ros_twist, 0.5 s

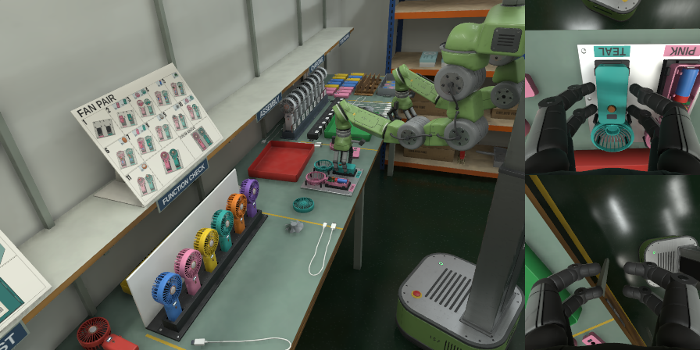R 482 -265 80, -1 -11 -99, -99 14 0, 28, tips 18 -22 130, 18 22 130, -18 22 131, -18 -21 130. L 512 183 47, 1 -1 -100, -31 95 -1, 48, tips 18 31 146, 18 -32 146, -18 -32 146, -18 32 146. Base. Camera -336 1401 913, 64 -57 -51, -70 -70 -10

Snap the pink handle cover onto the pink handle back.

right_twist: {linear: {x: 0.000, y: 0.000, z: 0.000}, angular: {x: 0.00, y: 0.00, z: 0.00}}
right_gripper: {position: 0.028}
right_thumb: {thumb_x: 0.000, thumb_y: 0.000, thumb_z: 0.000}
right_index: {index_x: 0.000, index_y: 0.000, index_z: 0.000}
right_middle: {middle_x: 0.000, middle_y: 0.000, middle_z: 0.000}
right_ring: {ring_x: 0.000, ring_y: 0.000, ring_z: 0.000}
left_twist: {linear: {x: 0.031, y: -0.086, z: 0.080}, angular: {x: 0.00, y: 0.00, z: -0.65}}
left_gripper: {position: 0.055}
left_thumb: {thumb_x: 0.000, thumb_y: 0.000, thumb_z: 0.000}
left_index: {index_x: 0.000, index_y: 0.002, index_z: 0.000}
left_middle: {middle_x: 0.000, middle_y: 0.000, middle_z: 0.000}
left_ring: {ring_x: 0.000, ring_y: 0.002, ring_z: 0.000}
cmd_vel: {linear: {x: 0.000, y: 0.000}, angular: {z: 0.000}}
